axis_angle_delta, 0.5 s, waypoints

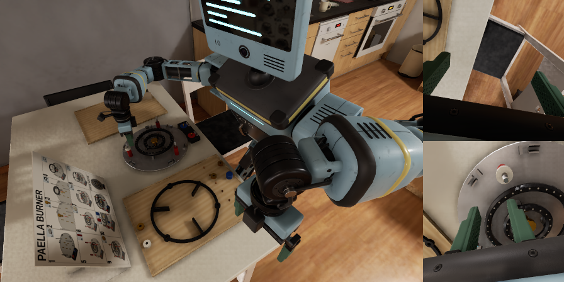R 510 -354 128, 1 0 -100, -34 -94 0, 36. L 465 336 354, 0 0 -100, 0 100 0, 110. Base. Camera 666 440 815, -44 -57 -70, -79 62 -1

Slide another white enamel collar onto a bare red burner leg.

right position: -6.9 11.7 -1.5; rotation: 0.00 0.17 0.99 2.4
left position: 0.0 0.0 0.0
